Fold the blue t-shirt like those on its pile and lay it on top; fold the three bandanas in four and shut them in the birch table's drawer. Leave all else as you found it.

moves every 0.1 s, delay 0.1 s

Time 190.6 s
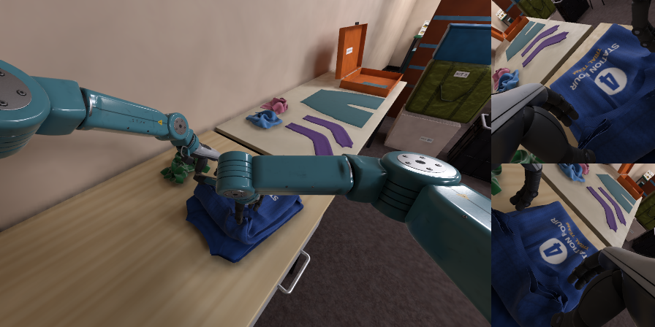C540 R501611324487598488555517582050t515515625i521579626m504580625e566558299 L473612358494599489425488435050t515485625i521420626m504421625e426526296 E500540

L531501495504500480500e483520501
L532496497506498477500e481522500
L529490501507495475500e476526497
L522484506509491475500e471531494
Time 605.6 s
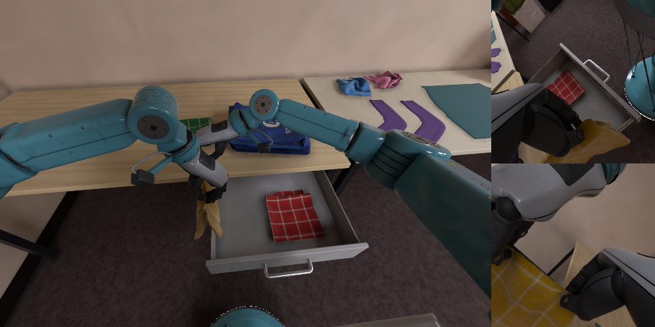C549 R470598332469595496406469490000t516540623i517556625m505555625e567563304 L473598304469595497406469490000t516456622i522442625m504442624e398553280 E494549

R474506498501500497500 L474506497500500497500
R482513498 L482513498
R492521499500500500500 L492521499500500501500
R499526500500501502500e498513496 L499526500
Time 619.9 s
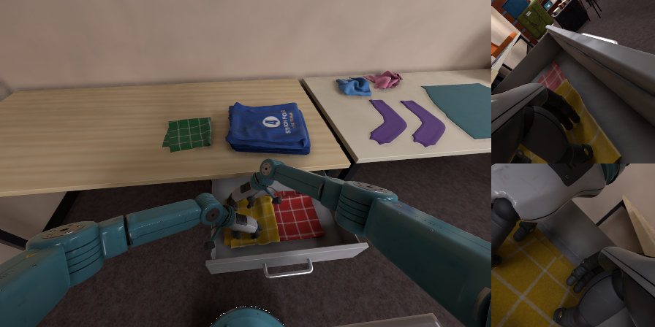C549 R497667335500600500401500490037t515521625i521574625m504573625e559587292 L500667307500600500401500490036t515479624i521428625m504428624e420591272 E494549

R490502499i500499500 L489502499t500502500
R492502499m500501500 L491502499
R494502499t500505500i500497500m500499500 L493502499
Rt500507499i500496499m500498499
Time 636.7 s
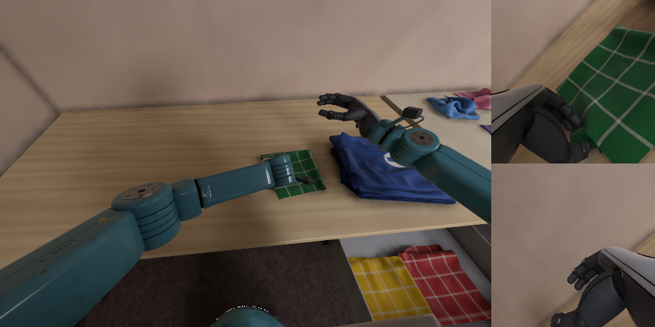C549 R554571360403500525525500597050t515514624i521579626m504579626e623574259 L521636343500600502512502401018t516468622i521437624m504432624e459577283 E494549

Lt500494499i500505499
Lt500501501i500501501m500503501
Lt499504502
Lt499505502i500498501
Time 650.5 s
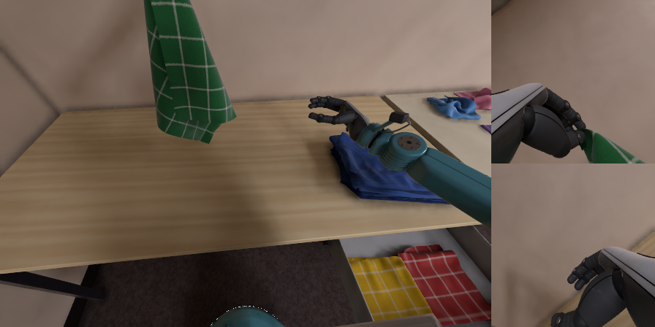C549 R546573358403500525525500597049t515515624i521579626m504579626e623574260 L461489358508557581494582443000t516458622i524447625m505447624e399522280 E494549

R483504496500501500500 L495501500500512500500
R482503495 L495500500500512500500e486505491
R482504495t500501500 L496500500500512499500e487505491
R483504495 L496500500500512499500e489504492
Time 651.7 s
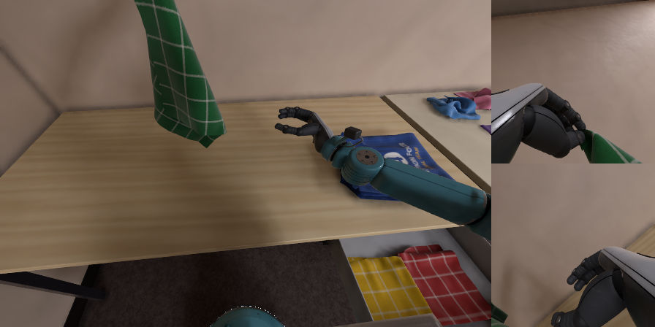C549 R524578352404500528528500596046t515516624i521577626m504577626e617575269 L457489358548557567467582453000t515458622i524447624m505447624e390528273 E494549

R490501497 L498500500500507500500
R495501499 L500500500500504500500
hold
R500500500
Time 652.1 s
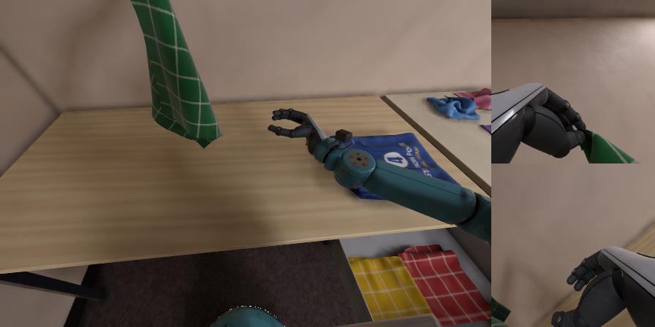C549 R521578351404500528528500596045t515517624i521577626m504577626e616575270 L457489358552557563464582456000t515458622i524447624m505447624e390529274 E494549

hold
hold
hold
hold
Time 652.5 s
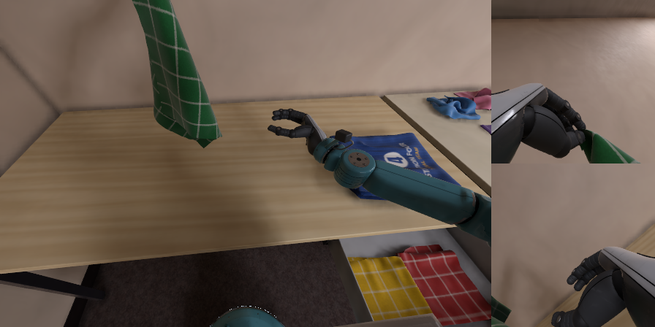C549 R521578351404500528528500596045t515517624i521577626m504577626e616575270 L457489358552557563464582456000t515458622i524447624m505447624e390529274 E494549

R501500500
hold
R501500500
hold
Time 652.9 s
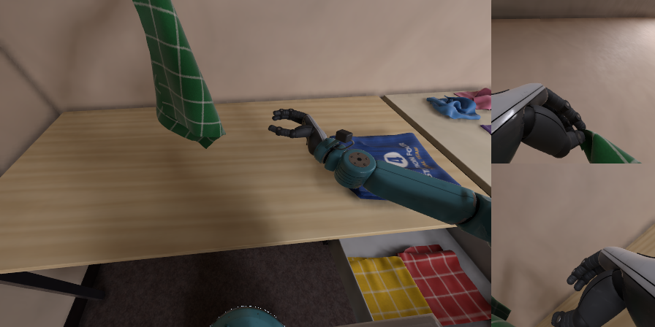C549 R521578351404500528528500596045t515517624i521577626m504577626e616575270 L457489358552557563464582456000t515458622i524447624m505447624e390529274 E494549

hold
hold
hold
hold
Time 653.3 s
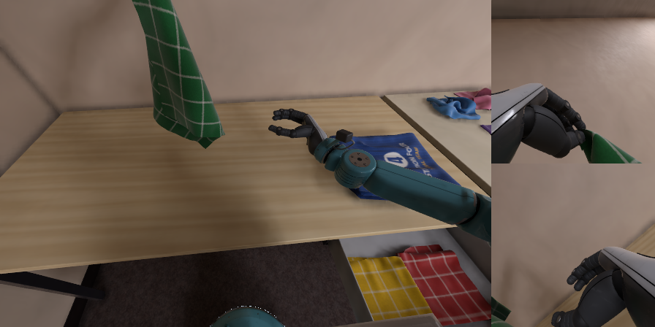C549 R522578351404500528528500596045t515517624i521577626m504577626e616575270 L457489358552557563464582456000t515458622i524447624m505447624e390529274 E494549

hold
hold
hold
hold
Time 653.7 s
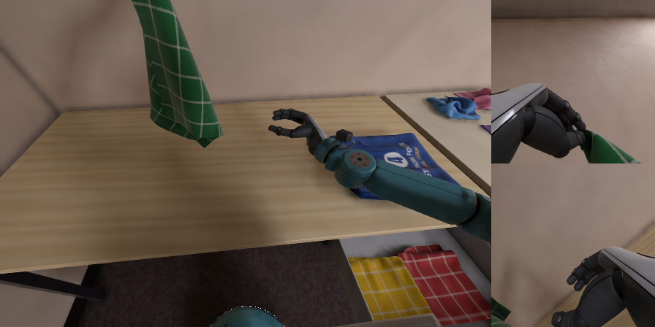C549 R522578351404500528528500596045t515517624i521577626m504577626e616575270 L457489358552557563464582456000t515458622i524447624m505447624e390529274 E494549

hold
hold
hold
hold
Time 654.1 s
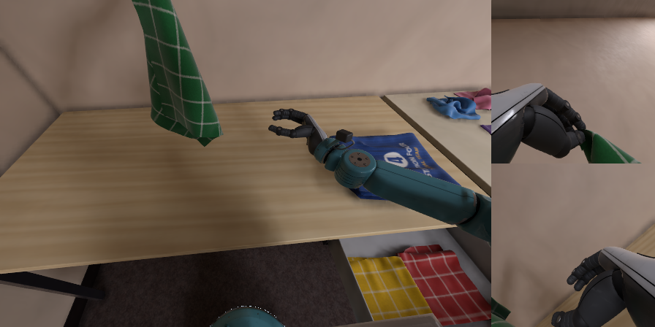C549 R522578351404500528528500596045t515517624i521577626m504577626e616575270 L457489358552557563464582456000t515458622i524447624m505447624e390529274 E494549

hold
hold
hold
hold
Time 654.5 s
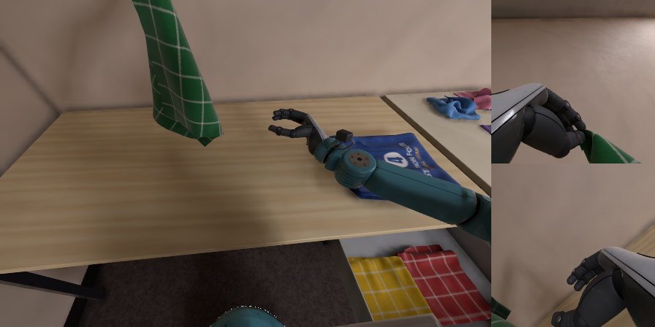C549 R522578351404500528528500596045t515517624i521577626m504577626e616575270 L457489358552557563464582456000t515458622i524447624m505447624e390529274 E494549

hold
hold
hold
hold
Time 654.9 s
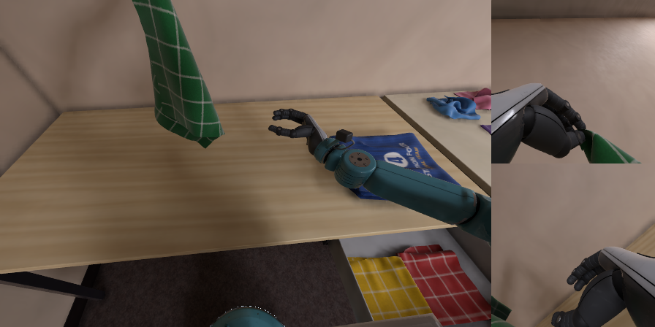C549 R522578351404500528528500596045t515517624i521577626m504577626e616575270 L457489358552557563464582456000t515458622i524447624m505447624e390529274 E494549

hold
hold
hold
hold
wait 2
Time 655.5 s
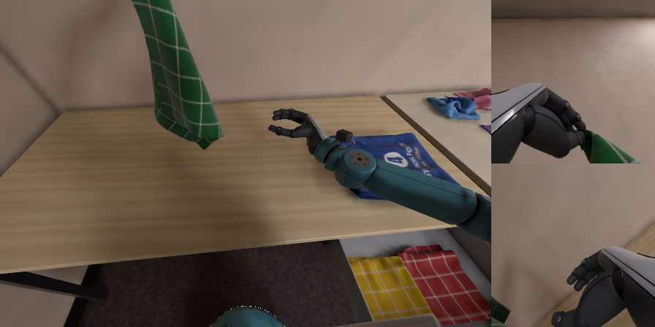C549 R522578351404500528528500596045t515517624i521577626m504577626e616575270 L457489358552557563464582456000t515458622i524447624m505447624e390529274 E494549

hold
hold
hold
hold
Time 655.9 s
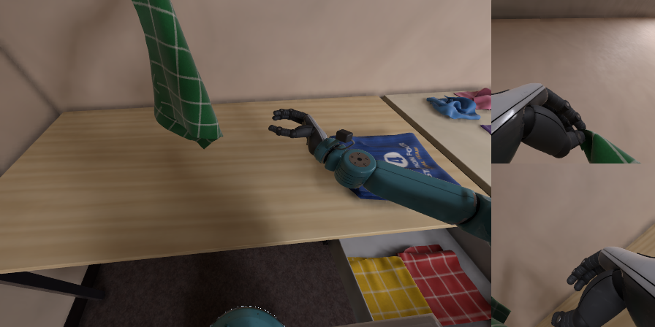C549 R522578351404500528528500596045t515517624i521577626m504577626e616575270 L457489358552557563464582456000t515458622i524447624m505447624e390529274 E494549

hold
hold
hold
R496498507500498500500
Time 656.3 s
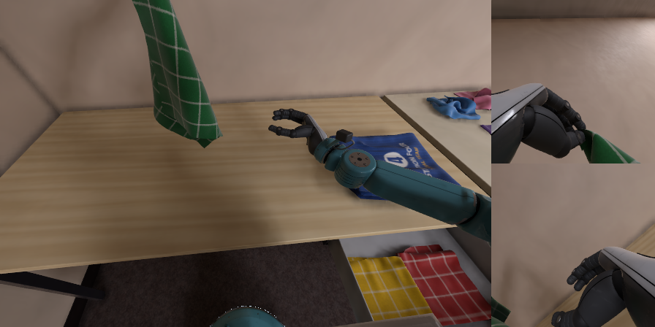C549 R522578351404500528528500596045t515517624i521577626m504577626e616575270 L457489358552557563464582456000t515458622i524447624m505447624e390529274 E494549

R491496515500496500500
R485493524500494500500
R481491530500492500500e480494528 Lt503479491
R479490533500491500500e476492530
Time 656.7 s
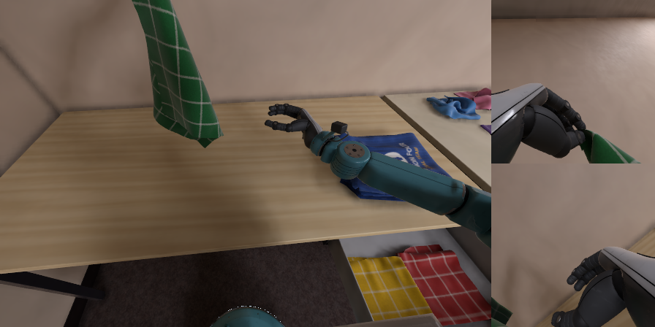C549 R517576358402500522522500598045t515517624i521577626m504577626e610574278 L457489358552557563464582456000t515458622i524447624m505447624e390529274 E494549

R479490534500491500500e472495528 Li496515493
R480490534500491500500
R479491533500491500500 Li497516493m500507497
R473493527500493499500
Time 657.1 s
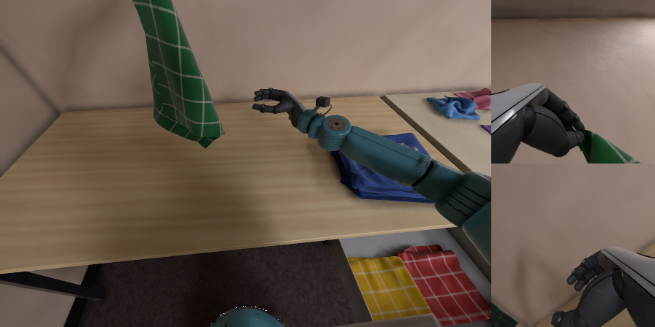C549 R508572372400499508508500600045t515517624i521577626m504577626e596574289 L457489358552557563464582456000t513458622i519446625m505447624e390529274 E494549

R467494519500495499500
R463495515500496500500 Lt505478490i500517492
R462495513500497500500
R462496513500497500500
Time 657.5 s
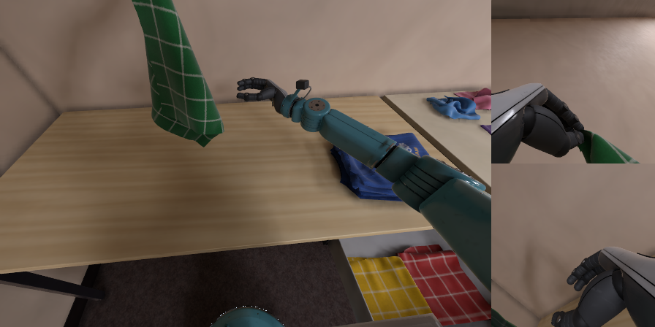C549 R494569380400500499499500600045t515517624i521577626m504577626e580573297 L457489358552557563464582456000t513458623i520446625m505447624e390529274 E494549

R464496513500497500500
R470497510500497500500
R478497507500498499500
R488498504
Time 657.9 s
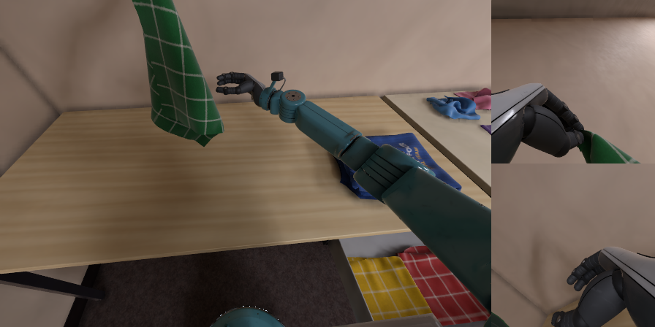C549 R480568384400500494494500600045t515517624i521577626m504577626e565570301 L457489358552557563464582456000t513458623i519446625m504447624e390529274 E494549

R496500502500500500500
hold
hold
hold
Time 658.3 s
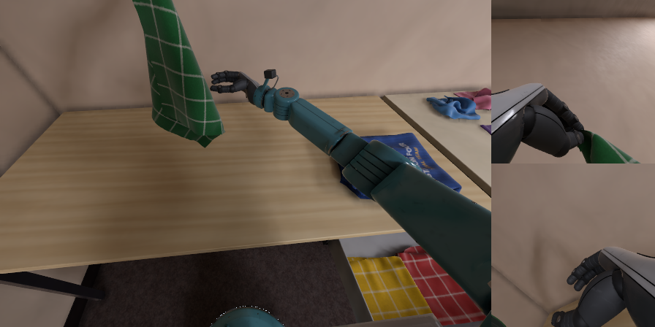C549 R478568385400500494494500600045t515517624i521577626m504577626e563570301 L457489358552557563464582456000t513458623i519446625m504447624e390529274 E494549

hold
hold
hold
hold
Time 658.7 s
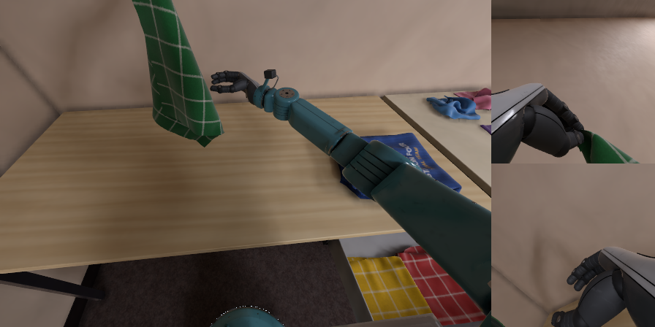C549 R478568385400500494494500600045t515517624i521577626m504577626e563570301 L457489358552557563464582456000t513458623i519446625m504447624e390529274 E494549

hold
hold
hold
hold
hold
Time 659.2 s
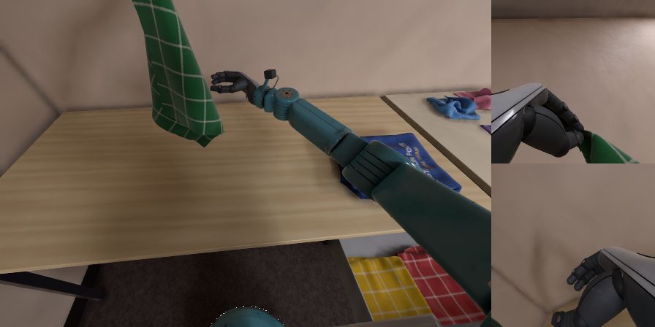C549 R478568385400500494494500600045t515517624i521577626m504577626e563570301 L457489358552557563464582456000t513458623i519446625m504447624e390529274 E494549

hold
hold
hold
hold
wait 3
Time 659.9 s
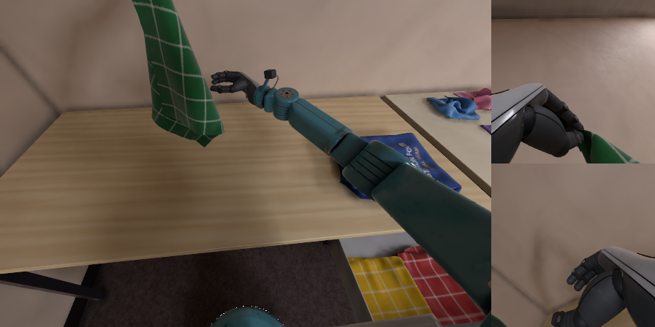C549 R478568385400500494494500600045t515517624i521577626m504577626e563570301 L457489358552557563464582456000t513458623i519446625m504447624e390529274 E494549

hold
hold
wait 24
R500499496
R499499491i500499500m500499500
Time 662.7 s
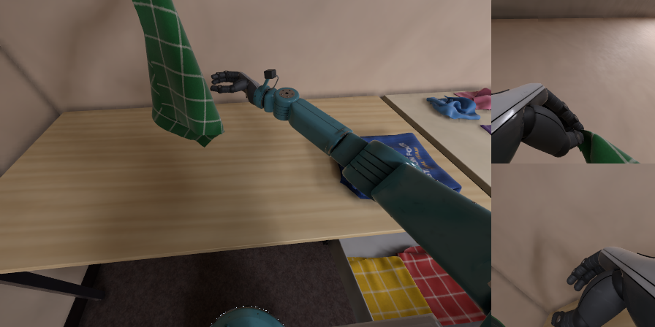C549 R478567384400500494494500600045t515517624i521577626m504577626e564570301 L457489358552557563464582456000t513458623i519446625m504447624e390529274 E494549

R498499486500499500500t500501500
R497499483500498500500t499500500
R497498481500498500500t500501500m500499500
R497498480500498500500i500499500
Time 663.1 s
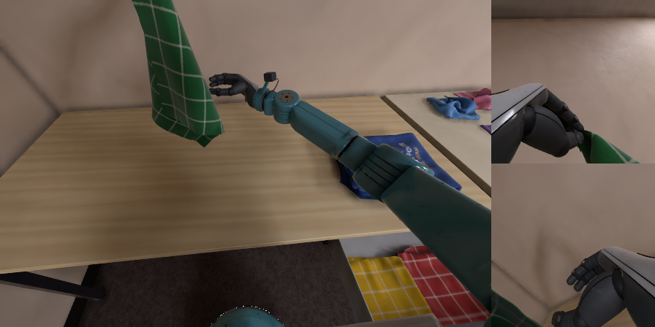C549 R477567378400500492492500600044t515517624i521576626m504576626e570571300 L457489358552557563464582456000t513458623i519446625m504447624e390529274 E494549

R495498482t500501500
R492499486t500502500m500499500
R486499491500499500500
R482499495t501500500i500499500
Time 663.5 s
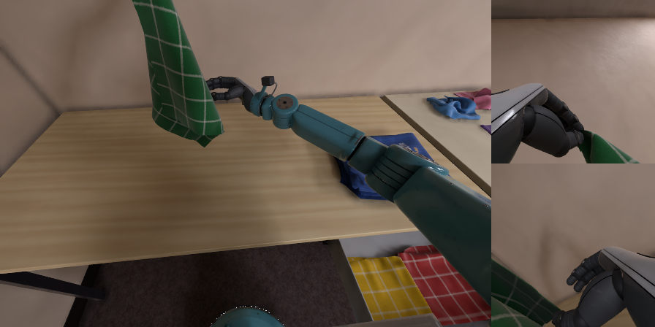C549 R474566372400500491491500600042t515518624i521575626m504575626e573571300 L457489358552557563464582456000t513458623i519446625m504447624e390529274 E494549

R480499498t500501500
R481500498
R484500498
R488499499
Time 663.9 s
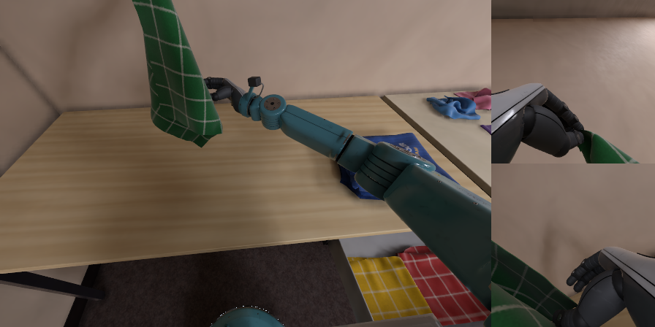C549 R465566370400500490490500600040t515519624i521574626m504575626e568570301 L457489358552557563464582456000t513458623i519446625m504447624e390529274 E494549

R494500500
R498500500
hold
hold
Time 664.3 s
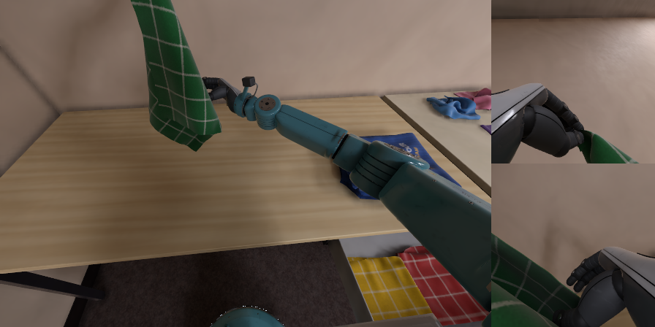C549 R464566371400500490490500600040t515519624i521574626m504575626e566570301 L457489358552557563464582456000t513458623i519446625m504447624e390529274 E494549

hold
hold
hold
hold
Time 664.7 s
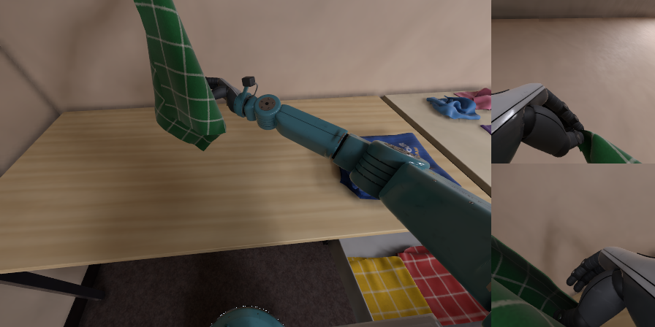C549 R464566371400500490490500600040t515519624i521574626m504575626e566570301 L457489358552557563464582456000t513458623i519446625m504447624e390529274 E494549

hold
hold
hold
hold
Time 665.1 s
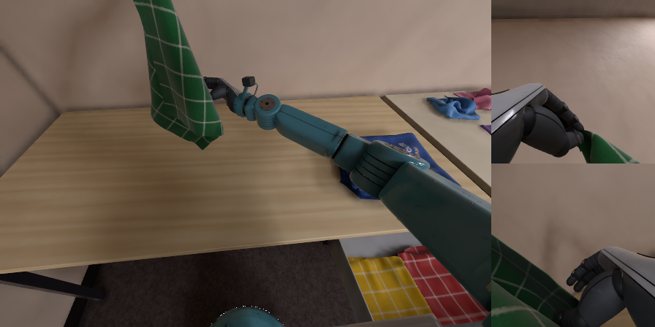C549 R464566371400500490490500600040t515519624i521574626m504575626e566570301 L457489358552557563464582456000t513458623i519446625m504447624e390529274 E494549

hold
hold
hold
hold
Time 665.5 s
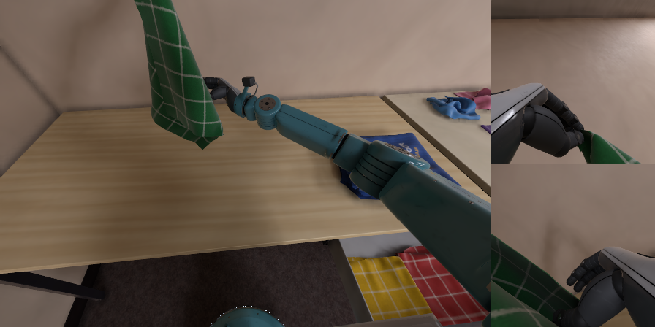C549 R464566371400500490490500600040t515519624i521574626m504575626e566570301 L457489358552557563464582456000t513458623i519446625m504447624e390529274 E494549

hold
hold
hold
hold
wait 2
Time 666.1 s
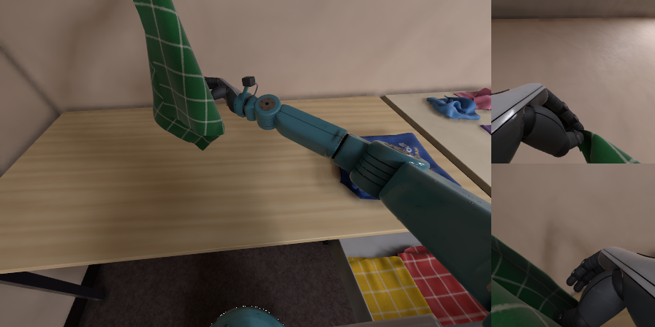C549 R464566371400500490490500600040t515519624i521574626m504575626e566570301 L457489358552557563464582456000t513458623i519446625m504447624e390529274 E494549

hold
hold
hold
hold
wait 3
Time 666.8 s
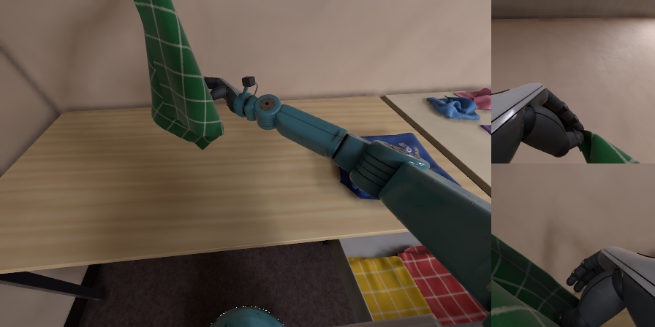C549 R464566371400500490490500600040t515519624i521574626m504575626e566570301 L457489358552557563464582456000t513458623i519446625m504447624e390529274 E494549

Rt500502500i500497500m500497500
Rm500498500
Rt500508499i500494499m500497499
Rt500501500i500499500m500499500
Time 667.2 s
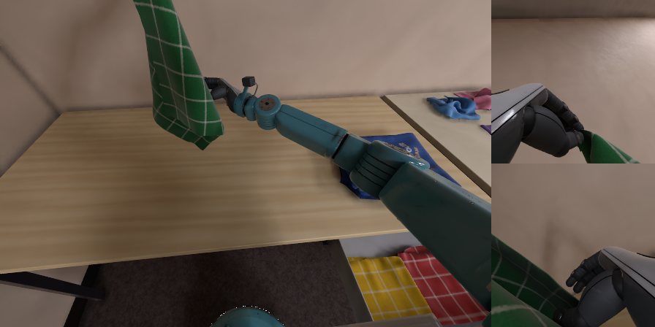C549 R464566371400500490490500600035t515522624i521571625m504573625e566570301 L457489358552557563464582456000t513458623i519446625m504447624e390529274 E494549

Rt500505499i500496499m500497499
Rt500499500i500499500m500499500
Rt500502500i500498500
R500500499t500508498i500495499m500498499
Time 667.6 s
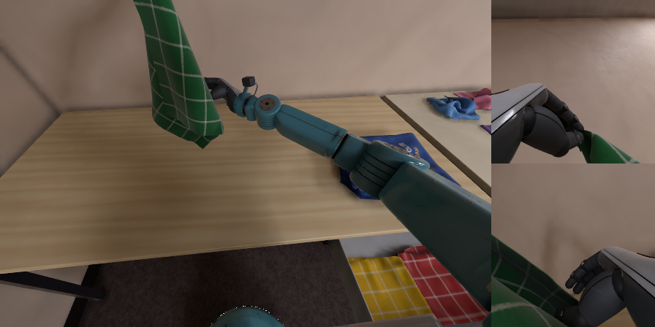C549 R464566371400500490490500600030t515524624i521568625m504571625e566570301 L457489358552557563464582456000t513458623i519446625m504447624e390529274 E494549

Rt500499500i500501500m500501500
R500500500t500504500i500497500m500498500
Rt500496502i500503501m500500501
Rt500501501i500499501m500496501
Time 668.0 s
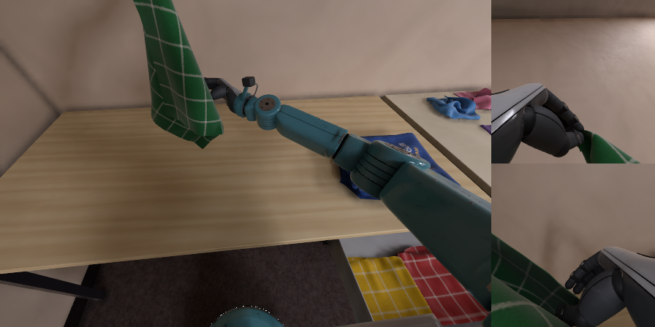C549 R464566370400500490490500600025t515528624i521566625m504570625e566569301 L457489358552557563464582456000t513458623i519446625m504447624e390529274 E494549

Rt500499500m500500501
Rt500507498i500495499m500498499
Rt500501500i500498500m500499500
Rt500506499i500496499m500497499
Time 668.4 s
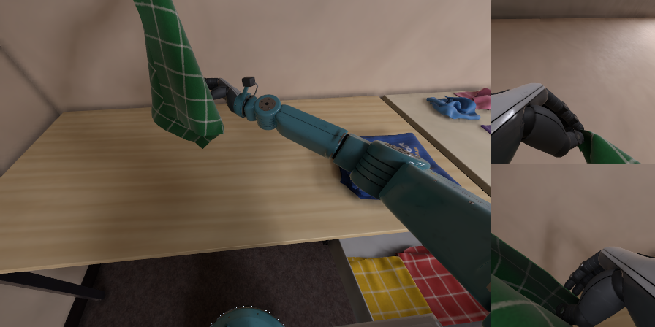C549 R464566370400500490490500600021t515530623i521564625m504568625e566570301 L457489358552557563464582456000t513458623i519446625m504447624e390529274 E494549

R500500499t500498501i500499500m500499500
Rt500499500
Rt501507498i500494498m500497499
Rt500500501i500500501m500499500
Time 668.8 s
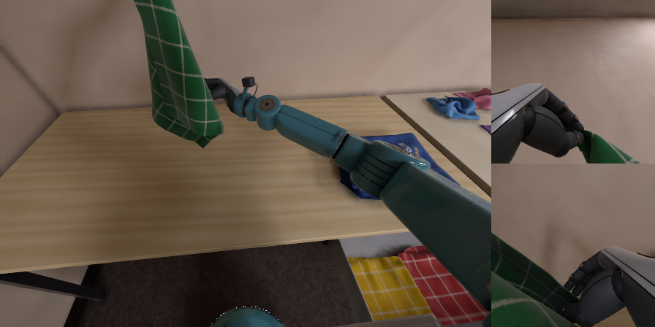C549 R464566370400500490490500600018t515531623i521562625m504566625e567569301 L457489358552557563464582456000t513458623i519446625m504447624e390529274 E494549

Rt500500501i500501500
Rt500506499i500496499m500498500
Rt500499500i500500501m500500501
Rt500505499i500497500m500499500
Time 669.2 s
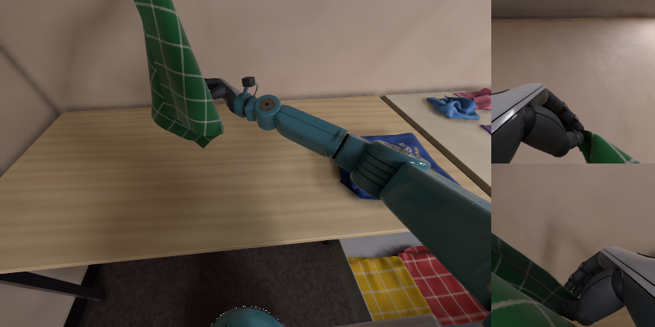C549 R464566370400500490490500600011t516535623i521559624m504564625e567569301 L457489358552557563464582456000t513458623i519446625m504447624e390529274 E494549

Rt499498501i500502501
Ri500499500
Rt500506498i500495498m500497499
Rt500500501i500501500m500496500
Rt500503499i500498499m500499500
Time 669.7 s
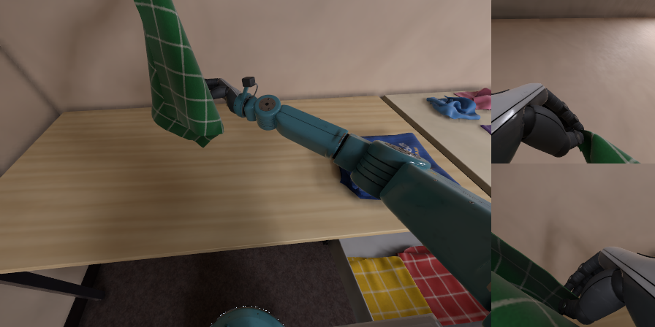C549 R464566370400500490490500600008t515536624i521558625m504561625e567569301 L457489358552557563464582456000t513458623i519446625m504447624e390529274 E494549

Rt500497501i500502501m500500501
Rt500501501i500499501m500496501
R500500499t501506498i500498499m500498499
Rt500500501i500499500m500499500
Rt500504500i500496500m500495500
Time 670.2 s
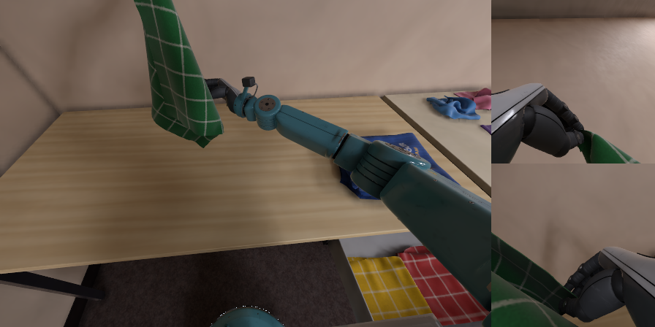C549 R464566370400500490490500600004t516539623i521557625m504559625e567569301 L457489358552557563464582456000t513458623i519446625m504447624e390529274 E494549

Rt499501501i500498501m500496501
Rt500504500i500496500m500495500
Rt500504500i500495500m500494500
Rt500505500i500495500
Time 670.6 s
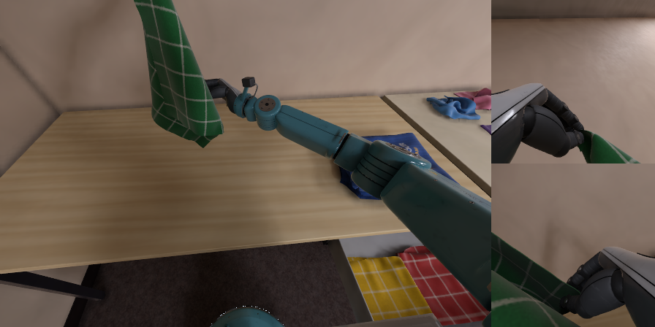C549 R464566370400500490490500600000t515540625i521554626m504555626e567569301 L457489358552557563464582456000t513458623i519446625m504447624e390529274 E494549

Rt500506500i500494499m500494500
Rm500497499
Rt501516494i499489496m500494497
Rt502527489i497480492m501489495
